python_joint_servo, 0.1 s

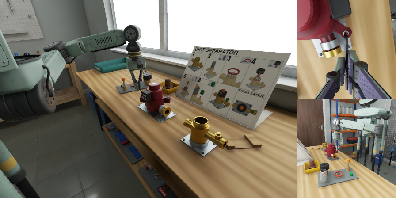R joints -59 100 76 114 75 99 63, 656 8 116, -1 0 -100, -86 50 1, 4. Torso joints 615. Base. Camera 178 -501 390, 65 61 -45, 65 -75 -7
arm.servo_j([-1.035, 1.740, 1.334, 1.987, 1.306, 1.719, 1.105])
arm.gripper.move(0.004)
torso.move(0.615)
base.move(0.000, 0.000, 0.000)

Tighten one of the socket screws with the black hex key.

arm.servo_j([-1.004, 1.765, 1.351, 1.960, 1.304, 1.695, 1.368])
arm.gripper.move(0.000)
torso.move(0.612)
